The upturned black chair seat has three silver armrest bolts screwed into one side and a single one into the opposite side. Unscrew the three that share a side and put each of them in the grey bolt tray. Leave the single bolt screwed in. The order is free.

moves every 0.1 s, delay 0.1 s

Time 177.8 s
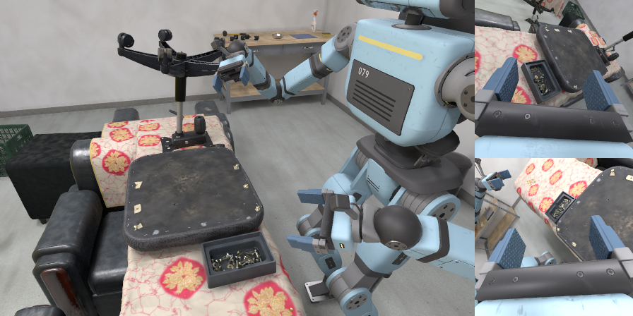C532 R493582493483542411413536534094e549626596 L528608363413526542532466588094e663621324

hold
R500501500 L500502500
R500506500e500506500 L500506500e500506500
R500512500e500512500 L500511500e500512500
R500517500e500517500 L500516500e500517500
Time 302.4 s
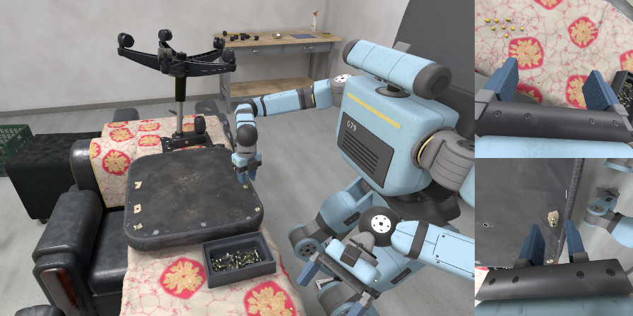C532 R508662469500600500586500550032e512634567 L537633331438564455442500581094e652605301

R500512500500517500491
R500514499500517500500
R500513499500514500494
R500510500500510500500
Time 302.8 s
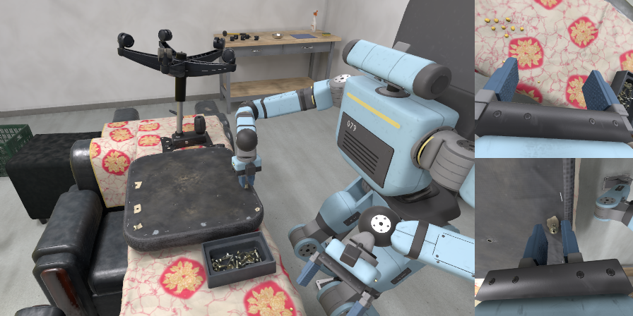C532 R508667469500600500596500528022e514638567 L537633331438564455442500581094e652605301

R500507500500505500500
R500504500
R500502500500500500478
hold
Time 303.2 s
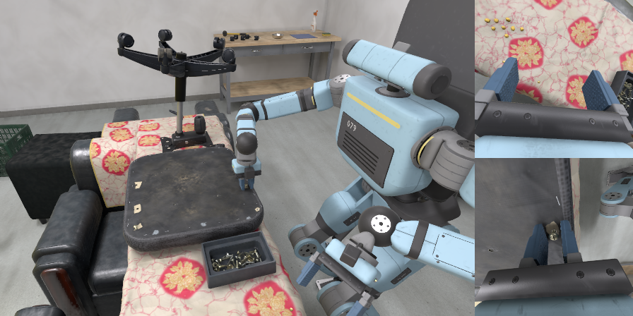C532 R508669469500600500597500524012e514640567 L537633331438564455442500581094e652604301

hold
hold
R500500500500496500500
R500500500500475500500
R500500500500453500500
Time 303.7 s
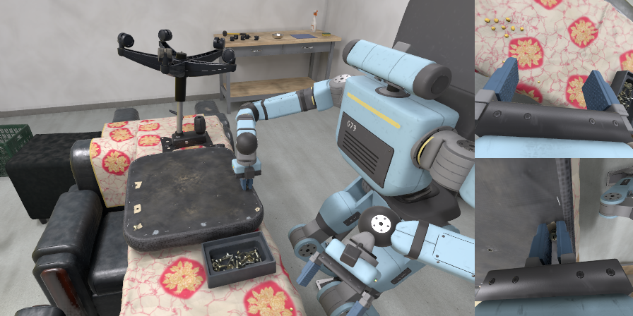C532 R508669469500600500595500531012e514639567 L537633331438564455442500581094e652605301

R500500500500444500500
R499500500500443500500
R499500500500443500500
R499500500499442501500
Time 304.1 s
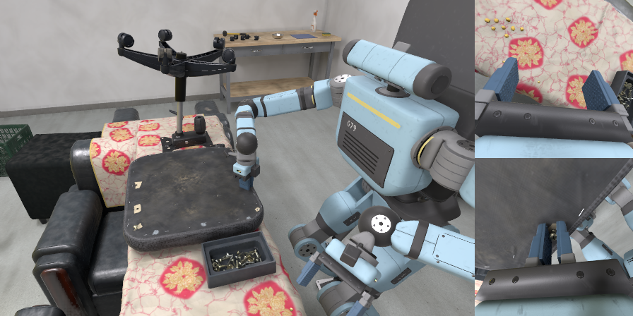C532 R508669469501600500539499592012e512634568 L537633331438564455442500581094e652605301

R499500500499442500500
R499500500500442500500
R499500500500442501500
R499500500499443500500
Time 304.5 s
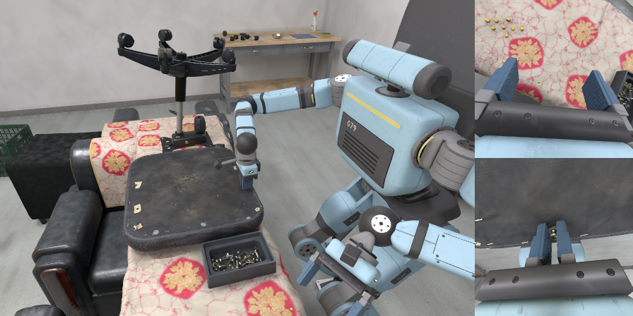C532 R508669469500600500451500587012e511629569 L537633331438564455442500581094e652605301

R499500500499443500500
R500500499500442500500
R500500499500442500500e497487500
R500500499499442500500
